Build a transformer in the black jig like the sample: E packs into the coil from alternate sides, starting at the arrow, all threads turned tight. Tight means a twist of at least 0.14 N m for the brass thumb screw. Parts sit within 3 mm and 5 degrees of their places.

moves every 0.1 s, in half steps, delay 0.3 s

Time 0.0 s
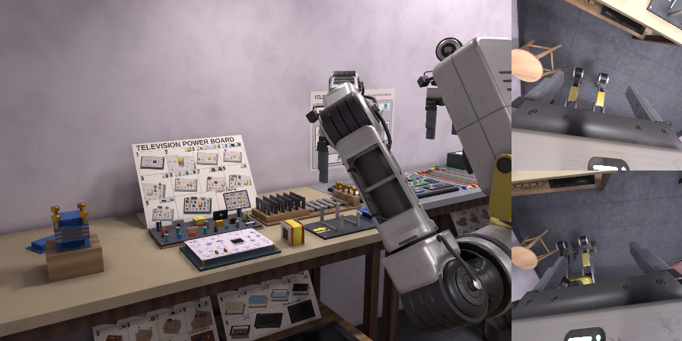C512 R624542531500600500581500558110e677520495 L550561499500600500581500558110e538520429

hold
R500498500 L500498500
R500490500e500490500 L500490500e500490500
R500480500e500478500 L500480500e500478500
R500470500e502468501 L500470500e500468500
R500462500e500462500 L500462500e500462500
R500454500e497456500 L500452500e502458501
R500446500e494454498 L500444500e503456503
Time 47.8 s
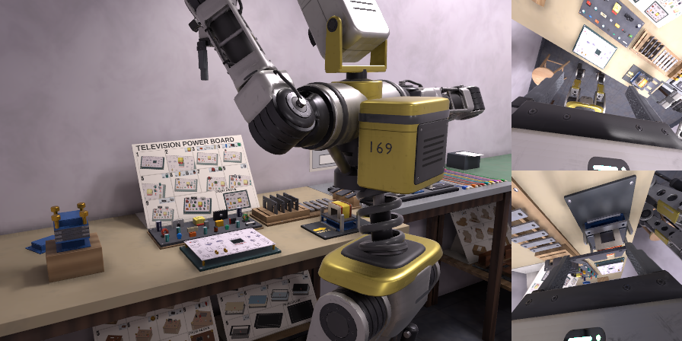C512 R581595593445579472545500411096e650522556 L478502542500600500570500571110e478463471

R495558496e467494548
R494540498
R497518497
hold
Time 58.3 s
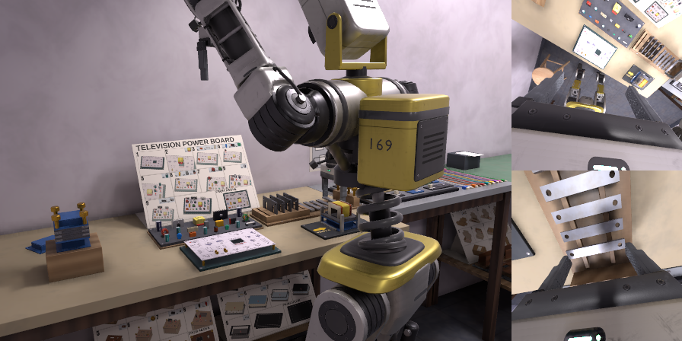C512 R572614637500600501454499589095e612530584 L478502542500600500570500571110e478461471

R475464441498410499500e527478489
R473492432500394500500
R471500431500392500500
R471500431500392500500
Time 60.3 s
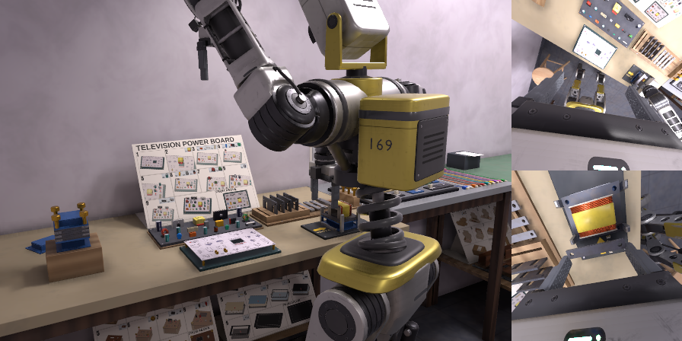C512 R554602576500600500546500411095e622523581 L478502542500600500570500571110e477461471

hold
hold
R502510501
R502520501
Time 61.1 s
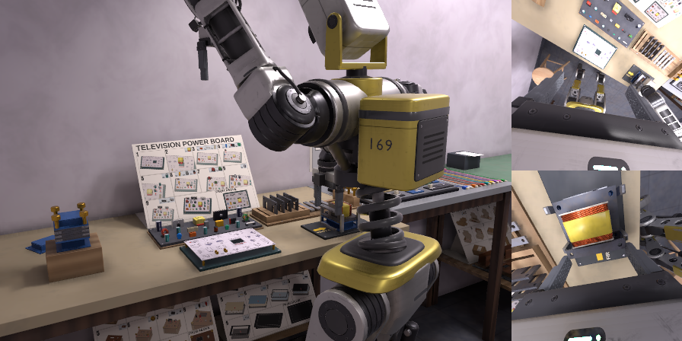C512 R556606575500600500545500411095e623524580 L478502542500600500570500571110e477461471

R500514500
hold
R500502500500498500500
hold
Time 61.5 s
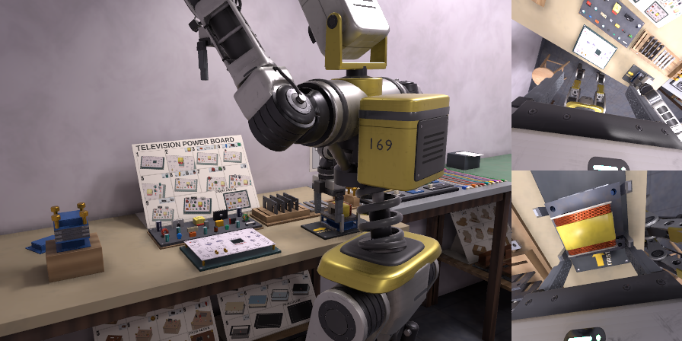C512 R556612575500600500545500411095e621526581 L478502542500600500570500571110e477461471

hold
R500502500500500500515
hold
hold
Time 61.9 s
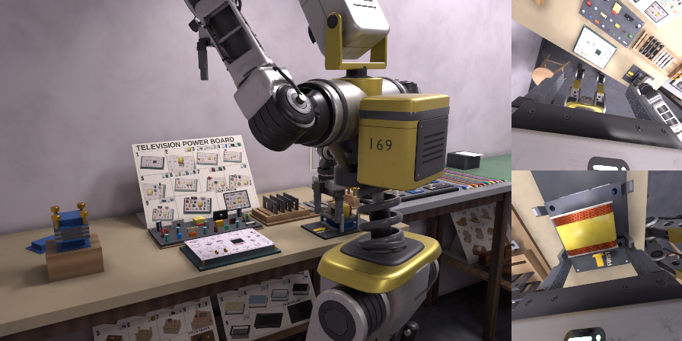C512 R556612575500600500546500411095e621526581 L478502542500600500570500571110e477461471

hold
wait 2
R500476500
R496450502
R485432516497502507500
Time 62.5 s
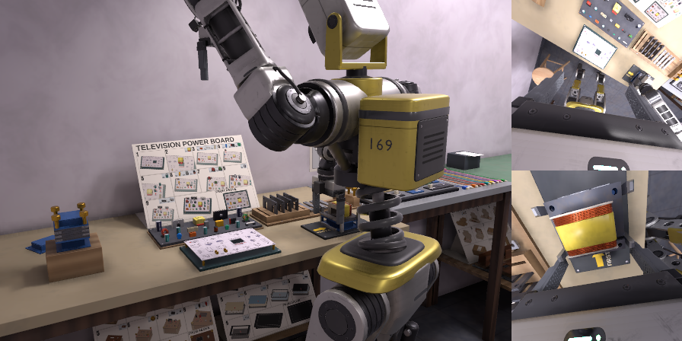C512 R556612575500600500546500411110e621526581 L478502542500600500570500571110e477461471

R472432534492502517500
R459458564486500530500
R447488588480500541500
R442502600478500546500
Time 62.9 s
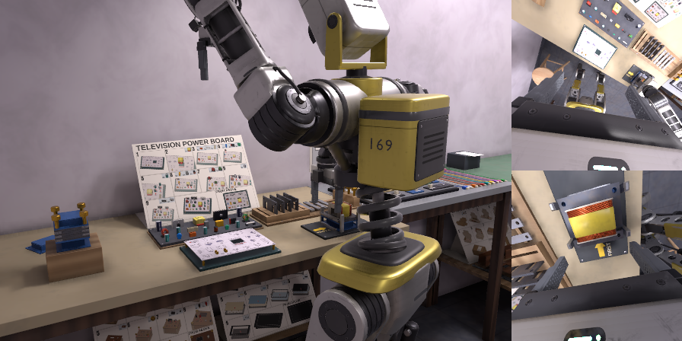C512 R554602577496600498545500411110e623524580 L478502542500600500570500571110e477461471

R440502603478500549500
R441502602480500548500e457516522
R445502597479500545500
R456500577485500537500
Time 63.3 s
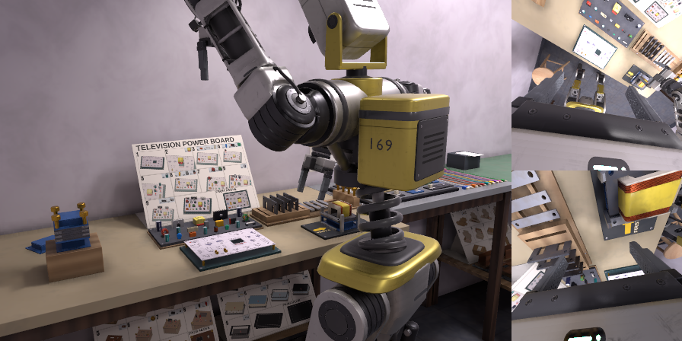C512 R541598598464591481546499411110e622524580 L478502542500600500570500571110e478461471

R470500553489500527500
R484498526496500515500
R494500508
hold
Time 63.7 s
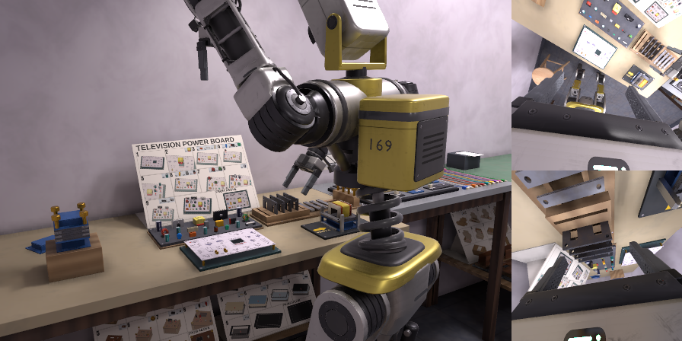C512 R531599613443577471545500411110e614529584 L478502542500600500570500571110e478462471

hold
hold
hold
R500518500498500499500
R500536500
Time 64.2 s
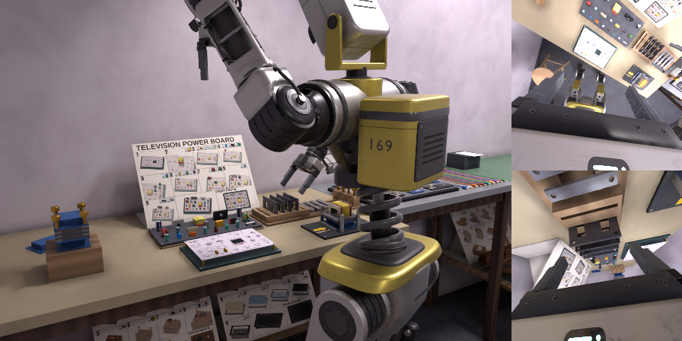C512 R530598615440574470546501411110e611531584 L478502542500600500570500571110e478462471

R501544498
R500538500
R500524500500502500500
hold
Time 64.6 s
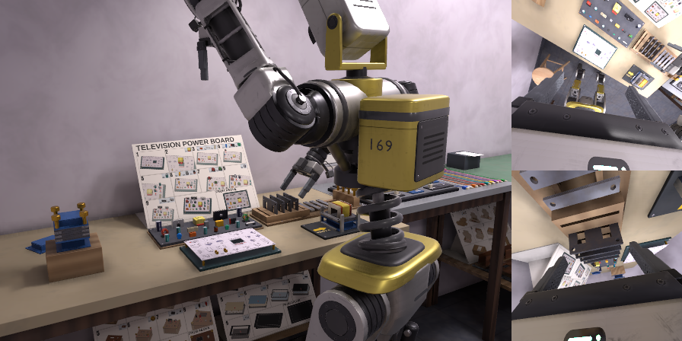C512 R530603615441574469546500411110e609532585 L478502542500600500570500571110e478462471

hold
hold
R500500500500500500476
hold
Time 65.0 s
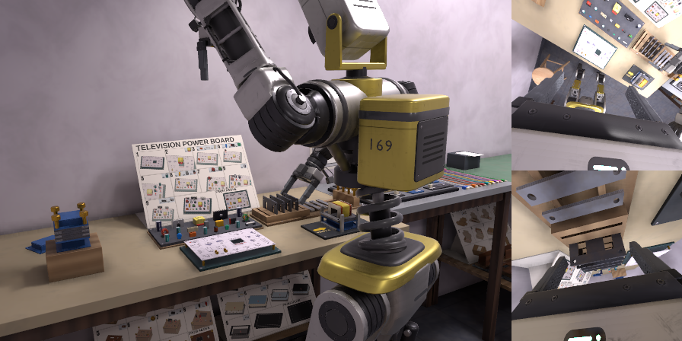C512 R530607615440574470545500411110e608535584 L478502542500600500570500571110e478462471

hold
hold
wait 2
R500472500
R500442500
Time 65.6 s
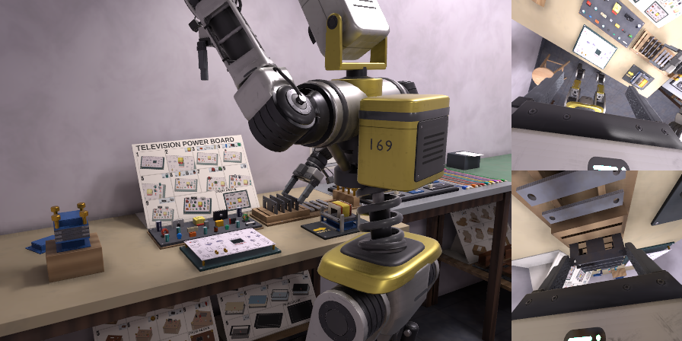C512 R530607615440574470545500411096e608535584 L478502542500600500570500571110e478462471

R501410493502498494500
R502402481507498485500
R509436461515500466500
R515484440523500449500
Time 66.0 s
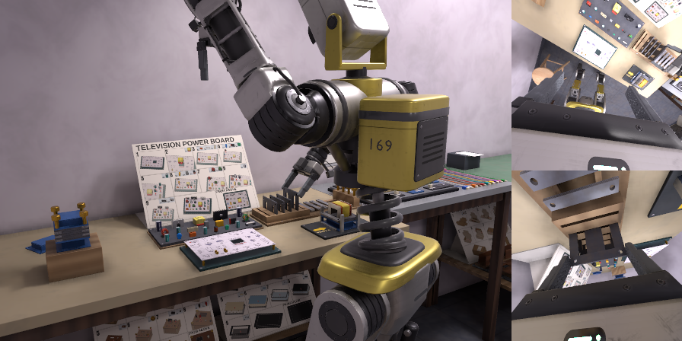C512 R530600615441575470545500411096e610532584 L478502542500600500570500571110e478462471

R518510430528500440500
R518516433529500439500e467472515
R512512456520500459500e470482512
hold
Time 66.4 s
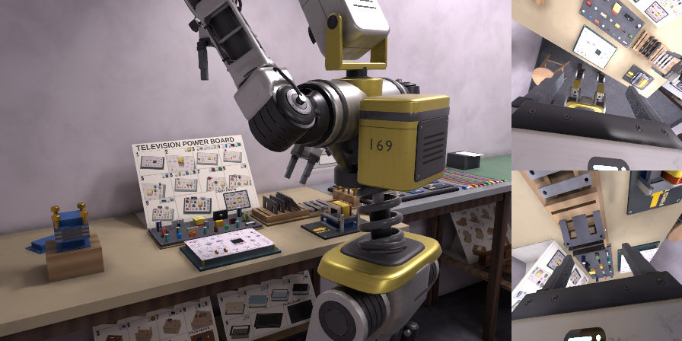C512 R533589605464591481546500411086e615523584 L478502542500600500570500571110e478462471

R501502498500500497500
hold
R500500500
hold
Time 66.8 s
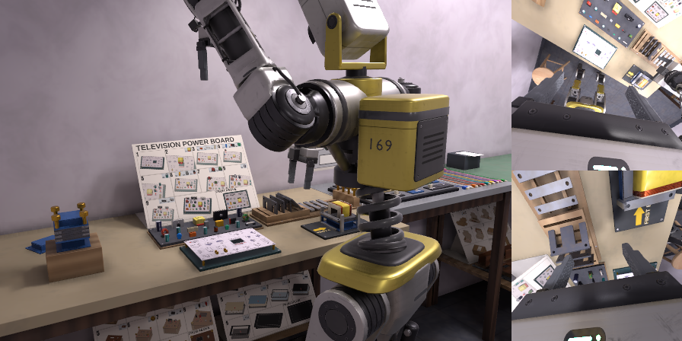C512 R535591598486599493545500411086e611520585 L478502542500600500570500571110e478461471

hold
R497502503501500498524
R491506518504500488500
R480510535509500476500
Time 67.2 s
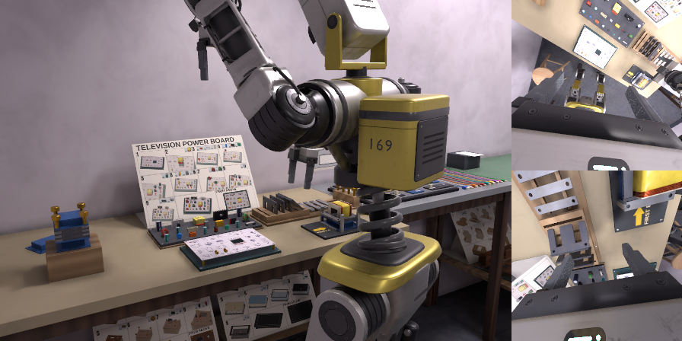C512 R535591598487599493546500411086e611520585 L478502542500600500570500571110e478461471

R469514552514500467500
R466518558516500464500
R474524548511500473500
R482526535507500488500
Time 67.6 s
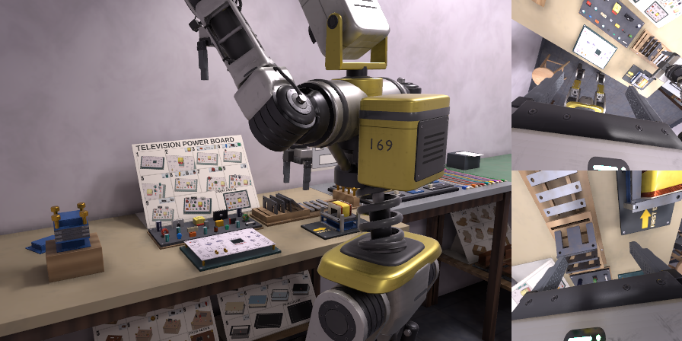C512 R531593604501600499546498411110e598520588 L478502542500600500570500571110e478461471

R493518518
hold
R500500500500500500500
hold
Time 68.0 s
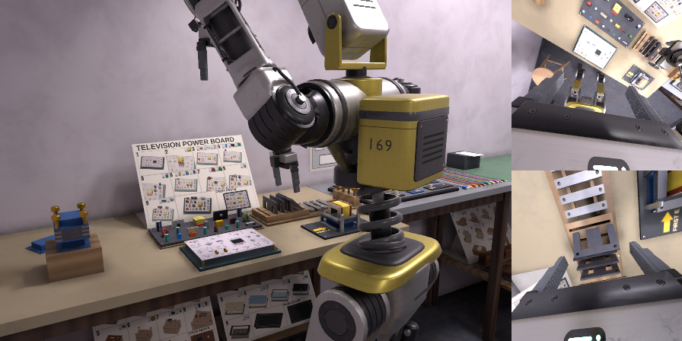C512 R527597612514599505545498411110e586521589 L478502542500600500570500571110e478461471

hold
R500512500
R500522500500500503500
R500528500
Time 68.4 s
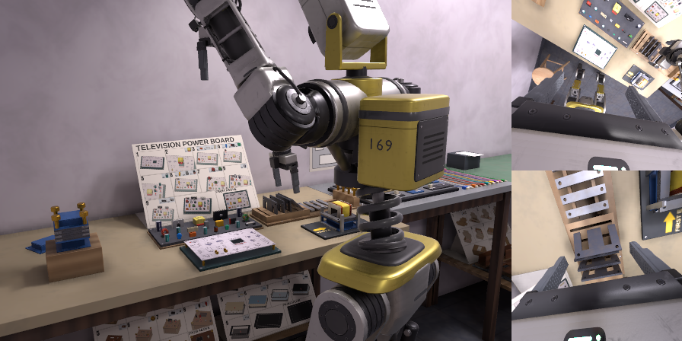C512 R527598612514599505545498411110e585522589 L478502542500600500570500571110e478461471

R502528501500500503500
R500528500500500503500
R500524500
R500514500
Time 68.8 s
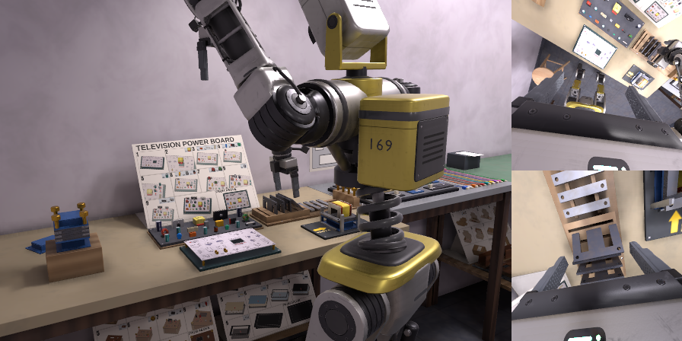C512 R527602612512599505545499411110e585523589 L478502542500600500570500571110e478461471

hold
R500500500
R500500500502500501476
hold
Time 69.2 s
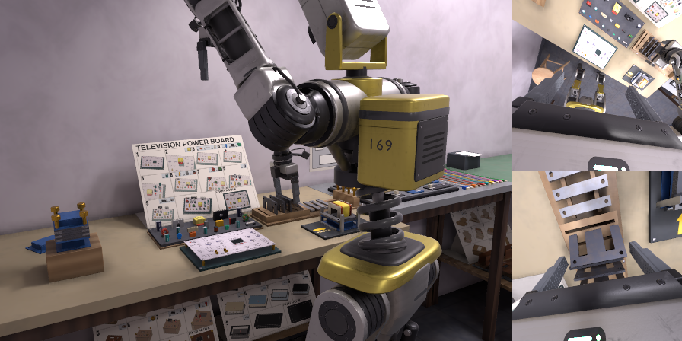C512 R527606612511599505545499411110e585526588 L478502542500600500570500571110e478461471

hold
hold
hold
hold
